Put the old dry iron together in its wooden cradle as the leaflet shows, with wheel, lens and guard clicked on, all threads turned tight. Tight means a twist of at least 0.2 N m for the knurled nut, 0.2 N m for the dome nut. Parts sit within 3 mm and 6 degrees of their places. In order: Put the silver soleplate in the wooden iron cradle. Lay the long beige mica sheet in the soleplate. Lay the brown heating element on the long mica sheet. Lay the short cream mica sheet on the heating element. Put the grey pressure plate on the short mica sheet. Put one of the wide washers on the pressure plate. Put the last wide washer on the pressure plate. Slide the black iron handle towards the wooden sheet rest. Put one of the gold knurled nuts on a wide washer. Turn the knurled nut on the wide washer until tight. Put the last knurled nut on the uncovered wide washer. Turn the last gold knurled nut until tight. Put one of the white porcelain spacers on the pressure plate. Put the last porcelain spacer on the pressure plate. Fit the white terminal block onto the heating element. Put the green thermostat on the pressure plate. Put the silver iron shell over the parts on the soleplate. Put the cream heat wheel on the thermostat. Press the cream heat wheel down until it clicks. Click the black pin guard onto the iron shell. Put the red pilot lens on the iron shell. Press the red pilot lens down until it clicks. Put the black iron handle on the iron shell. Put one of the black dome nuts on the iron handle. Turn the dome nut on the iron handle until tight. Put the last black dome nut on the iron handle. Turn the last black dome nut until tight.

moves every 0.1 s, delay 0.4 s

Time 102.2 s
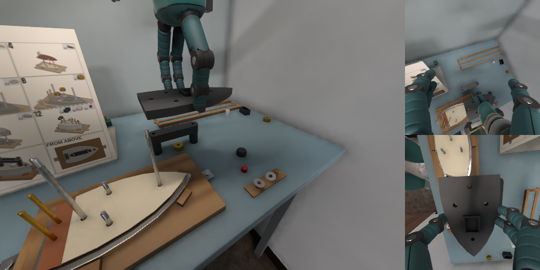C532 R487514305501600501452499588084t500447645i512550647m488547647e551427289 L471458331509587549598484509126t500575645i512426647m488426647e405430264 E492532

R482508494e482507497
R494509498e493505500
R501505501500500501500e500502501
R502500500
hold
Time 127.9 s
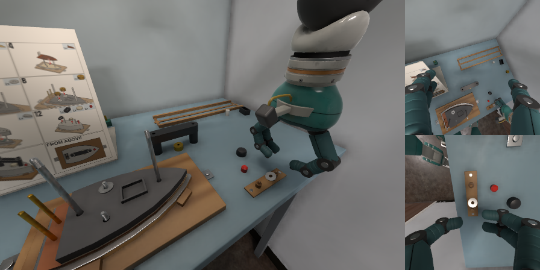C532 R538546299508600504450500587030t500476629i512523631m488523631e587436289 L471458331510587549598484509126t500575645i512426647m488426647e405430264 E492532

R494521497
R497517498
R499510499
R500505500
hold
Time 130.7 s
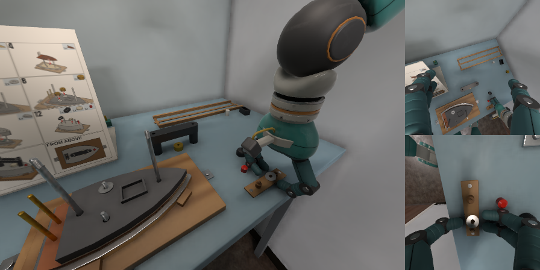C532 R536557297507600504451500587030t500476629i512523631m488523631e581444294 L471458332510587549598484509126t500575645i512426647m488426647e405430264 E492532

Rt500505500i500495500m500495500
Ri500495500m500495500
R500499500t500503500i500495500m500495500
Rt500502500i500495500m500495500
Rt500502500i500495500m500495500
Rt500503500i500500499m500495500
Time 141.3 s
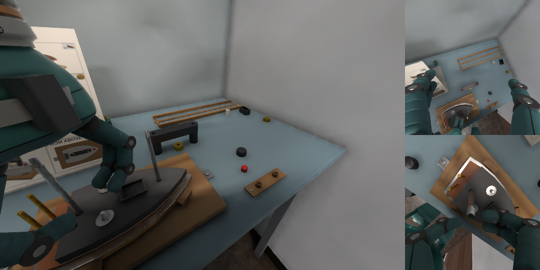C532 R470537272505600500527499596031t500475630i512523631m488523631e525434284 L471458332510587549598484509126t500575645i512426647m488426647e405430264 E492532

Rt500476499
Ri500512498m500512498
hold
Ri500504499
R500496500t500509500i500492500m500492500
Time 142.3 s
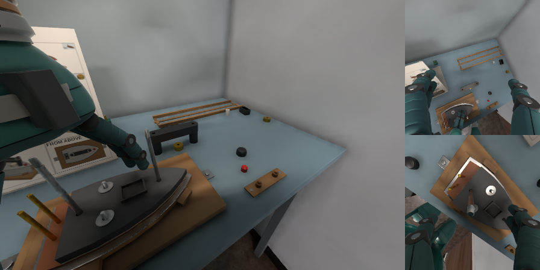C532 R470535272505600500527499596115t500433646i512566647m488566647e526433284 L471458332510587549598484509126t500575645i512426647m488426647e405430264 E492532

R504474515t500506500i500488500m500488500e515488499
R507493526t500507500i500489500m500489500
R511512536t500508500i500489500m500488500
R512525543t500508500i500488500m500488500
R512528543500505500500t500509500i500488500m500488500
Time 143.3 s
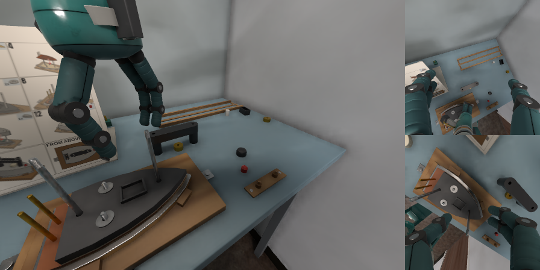C532 R477527296505600499537499593059t500456646i512533647m488532647e540434290 L471458332510587549598484509126t500575645i512426647m488426647e405430264 E492532

R507515522501529501500t500509498i500490498m500491498
R507515522501529501500t500504500i500498500m500499500
R506514521501526501500t500511498i500493498m500493498
R506514519501522501500t500519494i500488496m500488496
R504511515501516501500t500500501i500503500m500503500
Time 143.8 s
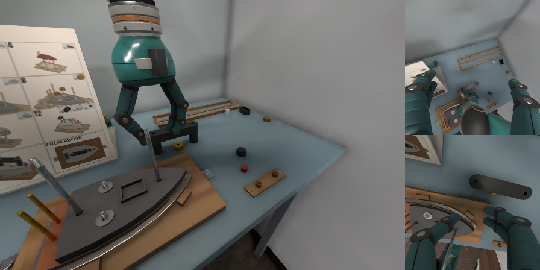C532 R481536309502600498579500562042t500467646i512527647m488526647e541438292 L471458331510587549598484509126t500575645i512426647m488426647e405430264 E492532

R503507510501510500500t500494502
R502504506501505500500t500490503i500510503
Ri500505501m500504501
Ri500501501
R500500500500500500500
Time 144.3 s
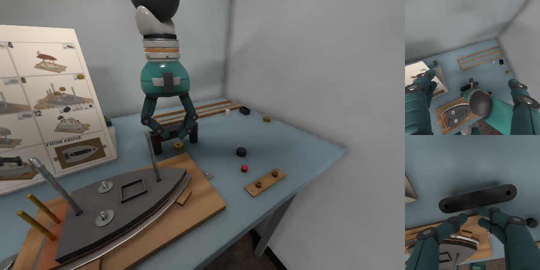C532 R484542318500600499596500529028t500477645i512522645m488522645e541443294 L471458332510587549598484509126t500575645i512426647m488426647e405430264 E492532

hold
R498500499500499500500
R496500496500496500500
R493500491500492500500
R490499486500486500500e492496496
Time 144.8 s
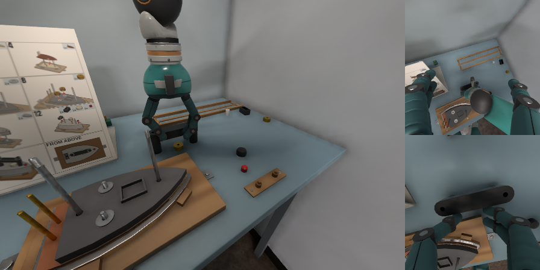C532 R484543319500600500596500528036t500473645i512526647m488526646e541443294 L471458332510587549598484509126t500575645i512426647m488426647e405430264 E492532

R488499482500481500500
R487500480500478500500
R487501481500478500500
R489500484500482500500
R491500487500487500500
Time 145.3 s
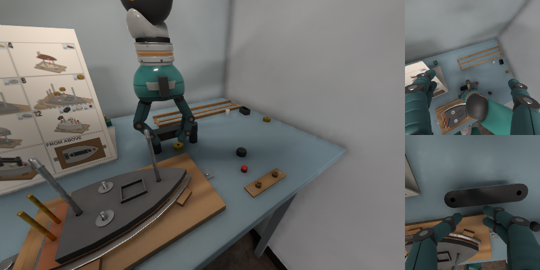C532 R480542313500600500588500547036t500473645i512526647m488526646e538443293 L471458331510587549598484509126t500575645i512426647m488426647e405430264 E492532

R494500491500492500500
R496500495500495500500
hold
hold
hold
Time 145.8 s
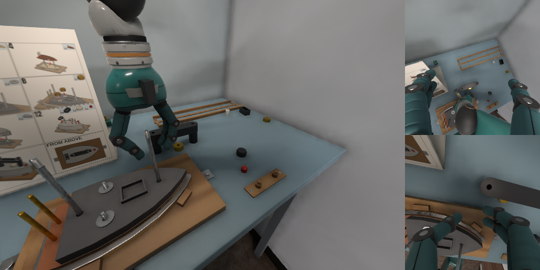C532 R474543305500600500571500571036t500473645i512526647m488526646e535443292 L471458332510587549598484509126t500575645i512426647m488426647e405430264 E492532

R500493501t500498500i500502499m500502500
R500487501500501500500
R501487504500506500500i500502500
R502490507500512500500
R503493509500518500500
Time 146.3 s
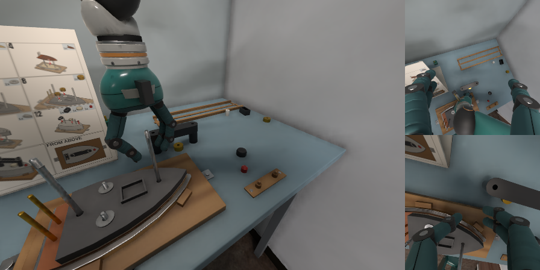C532 R474542305500600500569500572037t500472645i512526647m488526646e535443292 L471458332510587549598484509126t500575645i512426647m488426647e405430264 E492532

R503495510500523500500
R503496510500528500500e498494497
R503496510500530500500e497493496
R503496510500530500500e497494497
R503498510500530500500
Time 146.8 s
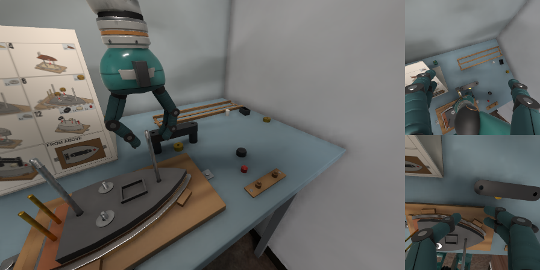C532 R475537308500600500586500552040t500471645i512528647m488528646e536440291 L471458332510587549598484509126t500575645i512426647m488426647e405430264 E492532

R503498510500530500500
R503497510500531500500
R503498509500531500500
R503499509500530500500
R503498510500530500500
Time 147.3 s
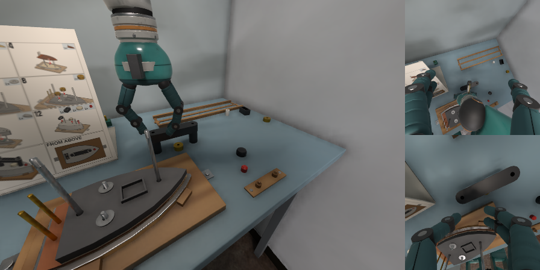C532 R477535314500600500600500496040t500471645i512528647m488528646e535437290 L471458332510587549598484509126t500575645i512426647m488426647e405430264 E492532

R503498511500531500500
R503498511500531500500e494496496
R503498511501529500500
R503498510500525500500
R502497509500521500500
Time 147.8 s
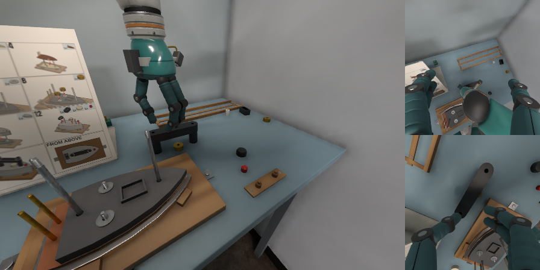C532 R478534319500600500581500441040t500471645i512528647m488528646e533436289 L471458332510587549598484509126t500575645i512426647m488426647e405430264 E492532

R502499506500515500500
R501499504500509500500
R501500502500504500500e503502502
hold
hold
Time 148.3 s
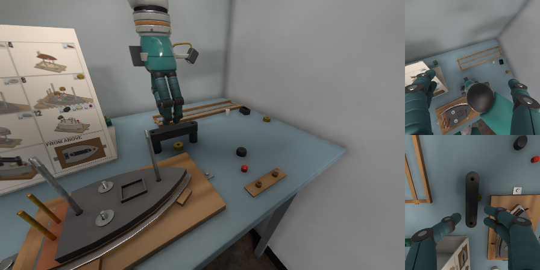C532 R480532324500600500548500412040t500471645i512528647m488528646e531435287 L471458332510587549598484509126t500575645i512426647m488426647e405430264 E492532

hold
R502506501
R505513502
R507520502
R506522502
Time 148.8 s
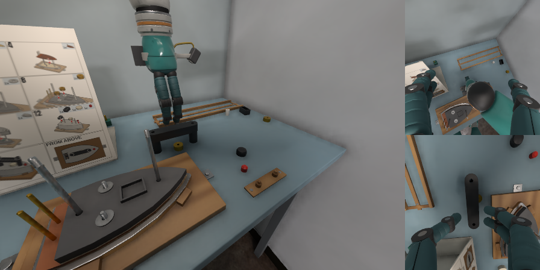C532 R480532325500600500545500411040t500471645i512528647m488528646e532435288 L471458332510587549598484509126t500575645i512426647m488426647e405430264 E492532

R503517501e503514505
R500510500e504511505
R500504500
hold
R500499501
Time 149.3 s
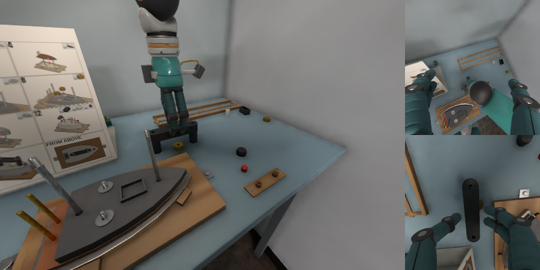C532 R483542325500600500545500411040t500471645i512528647m488528646e533441290 L471458331510587549598484509126t500575645i512426647m488426647e405430264 E492532

hold
Rt500504500i500495500m500496500
Rt500512500i500488500m500489500
Ri500488500m500489500
Rt500505500i500496500m500496500
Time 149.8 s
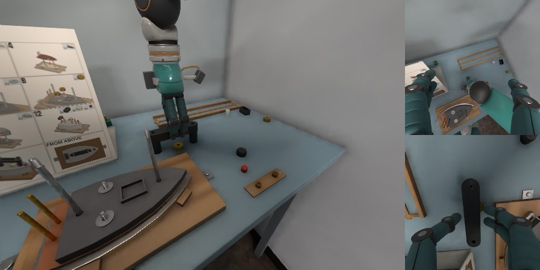C532 R483543326500600500545500411040t500471645i512528647m488528646e533443291 L471458331510587549598484509126t500575645i512426647m488426647e405430264 E492532

Rt500509496i500493497m500494498
Rt500522489i500483492m500484493
Rt500533481i500473487m500475488
Rm500475489
Rt500533482i500472487m500473488
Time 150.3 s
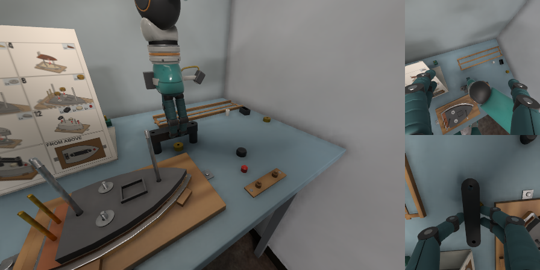C532 R483543326500600500545500411024t500479646i512520647m488521647e533442291 L471458332510587549598484509126t500575645i512426647m488426647e405430264 E492532

Rt500532482
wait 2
R499495501
R497490504
R491491515
R486496524
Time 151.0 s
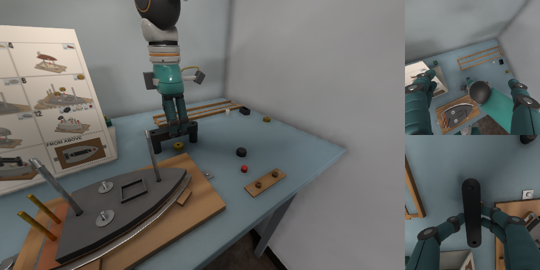C532 R483543326500600500545500411021t500481644i512519646m488520646e533443291 L471458332510587549598484509126t500575645i512426647m488426647e405430264 E492532

R485502525
R486504522
R492506513
R497506504
R500504500
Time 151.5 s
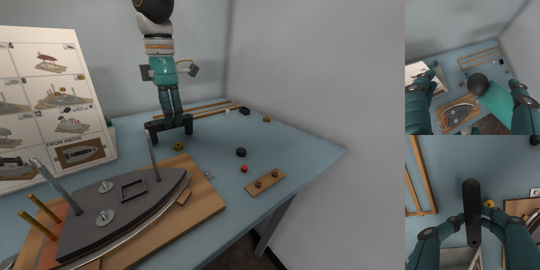C532 R478541334500600500545500411021t500481644i512519646m488520646e529450291 L471458332510587549598484509126t500575645i512426647m488426647e405430264 E492532

hold
hold
hold
hold
R500500500
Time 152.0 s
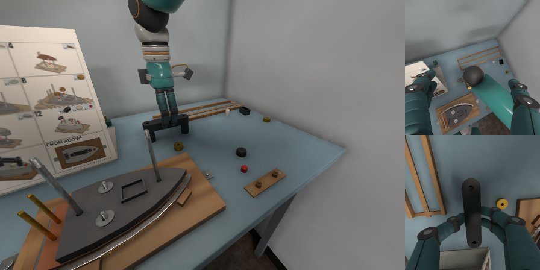C532 R476543337500600500545500411021t500481644i512519646m488520646e526456291 L471458331510587549598484509126t500575645i512426647m488426647e405430264 E492532

hold
R500501500
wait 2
Rt500525488i500478491m500479491
Rt500509497i500492498m500493498
Rt500499500i500501500m500501500
Rt500498500i500502500m500502500
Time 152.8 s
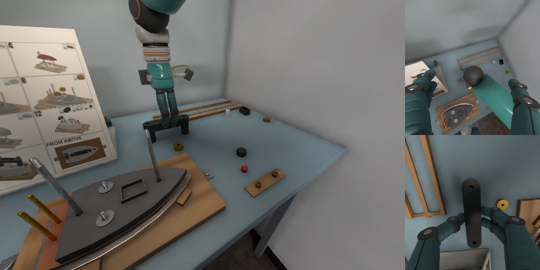C532 R476543338500600500545500411021t500481644i512519646m488520646e526456291 L471458332510587549598484509126t500575645i512426647m488426647e405430264 E492532

Rt500497500i500503500m500503500
Rt500497500i500504500m500504500
Rm500503500
hold
Rt500498500i500502500m500501500
Rm500501500
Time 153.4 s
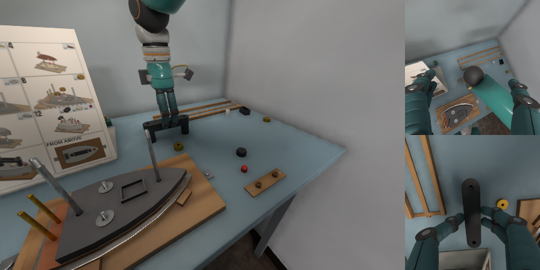C532 R476543338500600500545500411029t500477645i512523647m488523646e526456291 L471458332510587549598484509126t500575645i512426647m488426647e405430264 E492532

Rt500498501
Rt500498501
R500499501
R500493501m500501500
R500488500
R500485500
R500487499
R500492500
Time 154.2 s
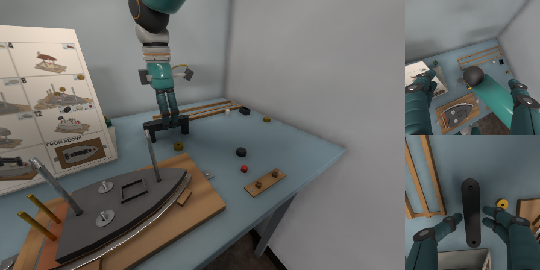C532 R476543338500600500545500411036t500473646i512526647m488526646e526456291 L471458332510587549598484509126t500575645i512426647m488426647e405430264 E492532

R500498500
hold
hold
L492500499500500501500
L481500498
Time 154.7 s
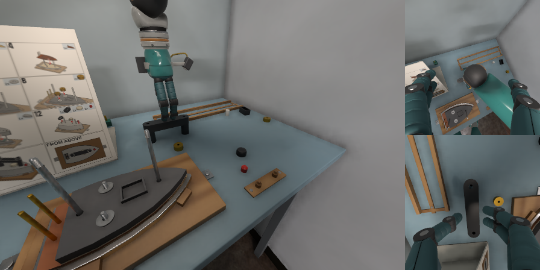C532 R476537338500600500545500411036t500473646i512526647m488526646e527452291 L471458332510587549598484509126t500575645i512426647m488426647e405430264 E492532

L465500496500499503500
R499499500 L453500494501498505500
R500494500 L451499493501498506500
R500489499 L456500494500499505500
R502490496500498500500 L468500496500499504500
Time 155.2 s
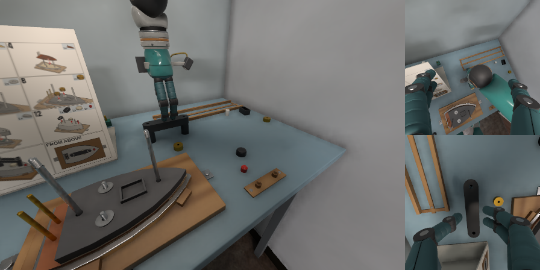C532 R476537338500600500545500411036t500473646i512526647m488526646e527452291 L462458331507587549599486510126t500575645i512426647m488426647e400431261 E492532

R504495494500494500500 L480500497
R504499493500488500500 L491500499
R504501493500482500500
R504503492500476500500
R504504492500473500500
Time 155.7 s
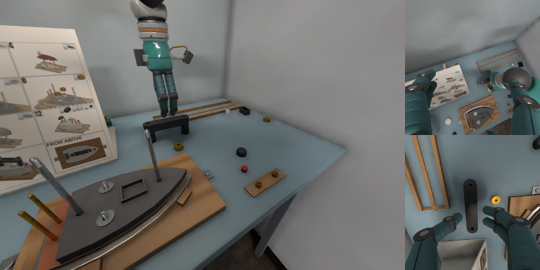C532 R476533336500600500549500413036t500473646i512526647m488526646e529448291 L442458328499586550599494512126t500575645i512426647m488426647e389432252 E492532

R504504492500471500500
R504504492500471500500
R503505492500471500500e506498501
R504506491500471500500
R504505492500471500500
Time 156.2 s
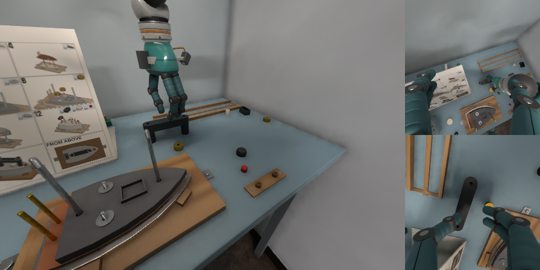C532 R478535332500600500582500443036t500473646i512526647m488526646e534446292 L441458328499586550599494512126t500575645i512426647m488426647e389433252 E492532

R505506490500474500500
R507510485500482500500
R510513481500492500500
R509511483
R506507488
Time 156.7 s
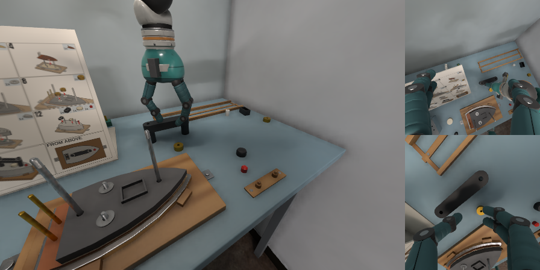C532 R480538327499600500600501493036t500473646i512526647m488526646e538446293 L441458328499586550599494512126t500575645i512426647m488426647e389433252 E492532

hold
R500501498
R500500500
hold
R500501501
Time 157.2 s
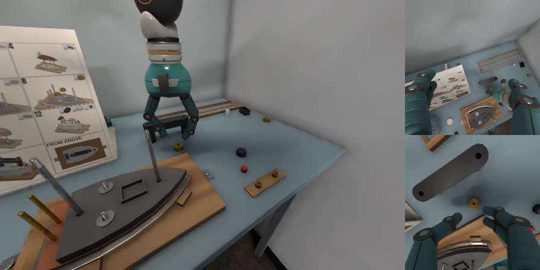C532 R484543320499600500600501500036t500473646i512526647m488526646e541444294 L441458328499586550599494512126t500575645i512426647m488426647e389433252 E492532

R500507503500499500500
R500514506
R501520507
R501521506
R500517503500500499500
R500510501
R500505500500500500500
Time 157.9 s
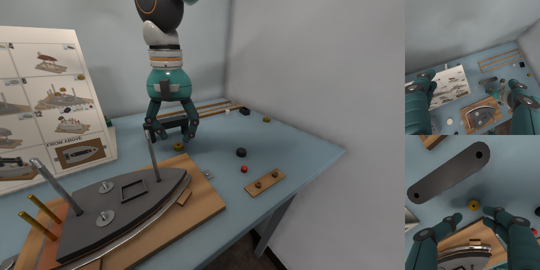C532 R484547322499600500600501501036t500473646i512526647m488526646e540448295 L441458328499586550599494512126t500575645i512426647m488426647e389433252 E492532

hold
R500500500
hold
Rt500504500i500496500m500497500
Rt500512500i500488500m500489500
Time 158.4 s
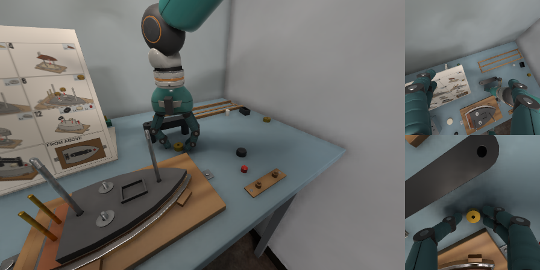C532 R484553323500600500600500501036t500473646i512526647m488526646e539453295 L441458328499586550599494512126t500575645i512426647m488426647e389433252 E492532

Rt500512500i500488500
Rt500512500i500488500m500489500
Rt500501500i500499500m500495500
Rt500504498i500496498m500499499
Rt500510495i500492496m500495497
Rt500516493i500488495m500491496
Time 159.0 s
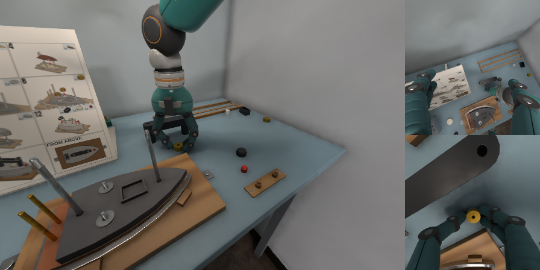C532 R484553323500600500600500501018t500482646i512517647m488518646e539453295 L441458328499586550599494512126t500575645i512426647m488426647e389433252 E492532

Rt500516493i500487495m500490496
hold
hold
R500495500
R499490499m500490497
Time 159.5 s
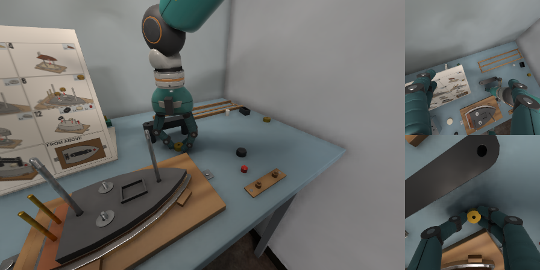C532 R484553323500600500600500501015t500484645i512517647m488516646e539453295 L441458328499586550599494512126t500575645i512426647m488426647e389433252 E492532

R495484495500499500500
R490480488500498500500e494482494
R481477477500496500500
R473477467501494499500
R471480460501492499500
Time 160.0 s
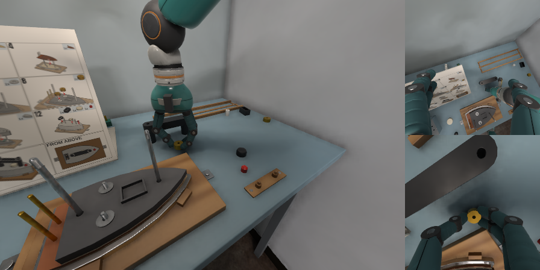C532 R484550322500600500600500501015t500484645i512517647m488516646e539450295 L441458328499586550599494512126t500575645i512426647m488426647e389433252 E492532

R473482458500491499500
R478487455500491499500
R484491453500492499500
R490495456500493500500
R494498462500495500500
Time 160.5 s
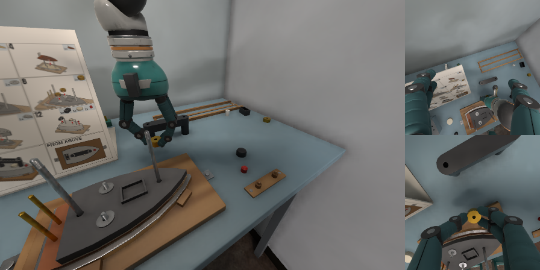C532 R472539306501600501599499512015t500484645i512517647m488516646e530439288 L441458328499586550599494512126t500575645i512426647m488426647e389433252 E492532

R497500474500497500500e490491490
R498500485500498500500
hold
R499500499
hold
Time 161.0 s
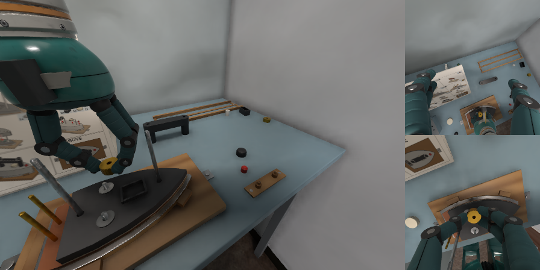C532 R465535284502600502597498525015t500484645i512517647m488516646e523432282 L441458328499586550599494512126t500575645i512426647m488426647e389433252 E492532

R500500500
hold
R499501501
R498502502
R498503503
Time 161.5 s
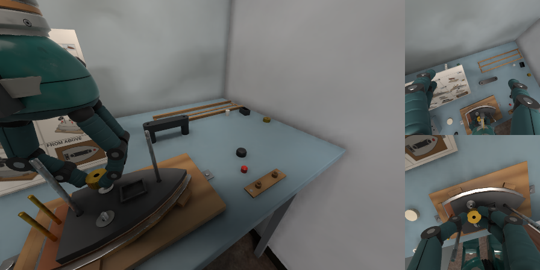C532 R465536281502600502597498526015t500484645i512517647m488516646e522431281 L441458328499586550599494512126t500575645i512426647m488426647e389433251 E492532

R498504503
R498504503499500500500
R498503503
R498503503
R498503502500500499500
R499503502
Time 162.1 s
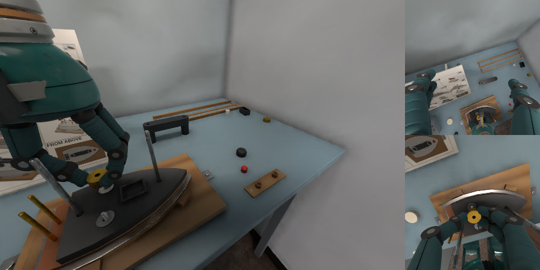C532 R464537282502600502597498526015t500484645i512517647m488516646e521434282 L441458328499586550599494512126t500575645i512426647m488426647e389433251 E492532

R500503501
R500503500
R500503499
R500503500
hold
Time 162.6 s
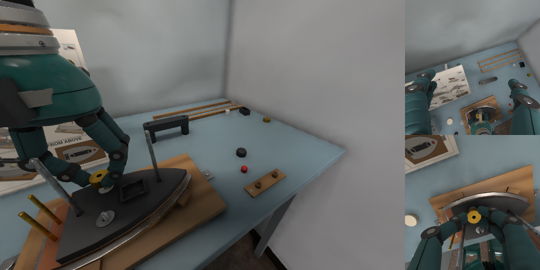C532 R463539284503600501597497526015t500484645i512517647m488516646e521436282 L441458328499586550599494512126t500575645i512426647m488426647e389433251 E492532

R500502500
R500503500
R500503500
R500502500
R500502500
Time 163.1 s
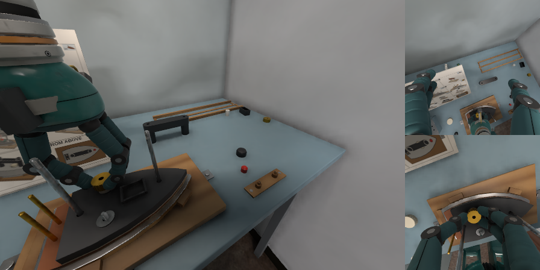C532 R463540284503600501597497526015t500484645i512517647m488516646e520437282 L441458328499586550599494512126t500575645i512426647m488426647e389433251 E492532

R500503500
R500500500
hold
hold
hold
hold
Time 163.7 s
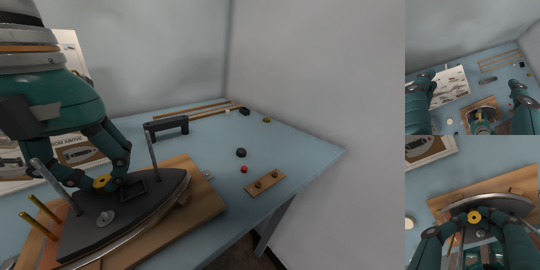C532 R463541284503600501597497525015t500484645i512517647m488516646e520437282 L441458328499586550599494512126t500575645i512426647m488426647e389433252 E492532

hold
R500500501499517502500t500513495m500490496
R501500501499535503500t500512496m500491497
R500500501500541502500i500488496
R500500501500542501500t500512496i500489496m500492497
R500500501500542501500i500490496
R500500501500541500500t500511496
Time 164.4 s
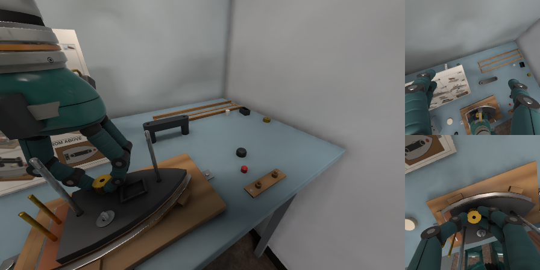C532 R463541284501600500600499508015t500484645i512516647m488516646e520436282 L441458328499586550599494512126t500575645i512426647m488426647e389433252 E492532

R500500502500541500500i500490497e489491487
R500500502500539500500m500493498
R500500501500524500500
R500500501500508500500
hold
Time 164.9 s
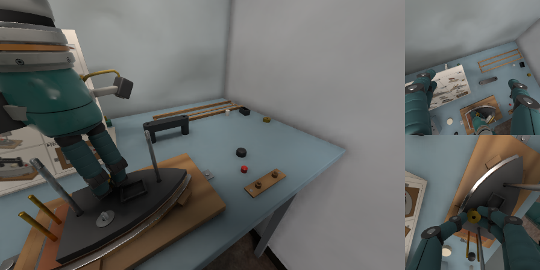C532 R463541284500600500576500435015t500483646i512516646m488516646e516431276 L441458328499586550599494512126t500575645i512426647m488426647e389433252 E492532

R500500501500500500500
Rt500508497i500492497m500494498
R500499500500496500500t500503499i500497499m500498499
R500499500500489500500t500499500i500501500m500501500
R500499500500472500500t500498500i500502500m500502500
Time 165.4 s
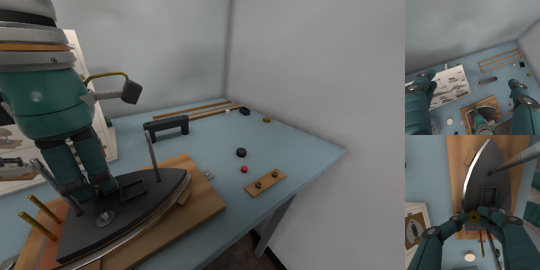C532 R463541284500600500554500416016t500484646i512517647m488517646e514430274 L441458328499586550599494512126t500575645i512426647m488426647e389433252 E492532

R500499499500455500500t500497500i500503500m500503500
R500500499500447500500t500496500i500503500m500503500
R500501499500446500500t500497500i500502500m500503500
R500500499500445500500t500498500m500501500e510511512
R500500498500445500500
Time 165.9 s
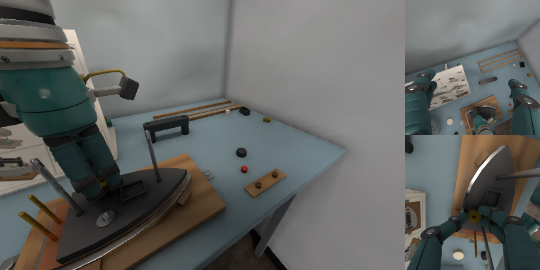C532 R463541284500600500583500444020t500482646i512519647m488519646e517432278 L441458328499586550599494512126t500575645i512426647m488426647e389433251 E492532

R500500499500446500500
R500500499500449500500
R500501500500468500500
R500501500500489500500
hold
